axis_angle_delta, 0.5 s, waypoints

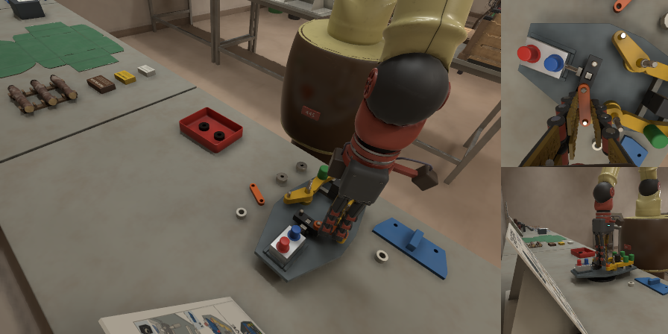R 550 234 92, 0 0 -100, -95 -32 0, 17. Base. Camera 888 255 504, -60 -39 -70, -61 79 8

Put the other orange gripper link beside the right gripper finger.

position: 0.0 0.0 0.3; rotation: 0.43 0.89 -0.14 0.1; gripper: 2.9
base: 0.0 0.0 0.0
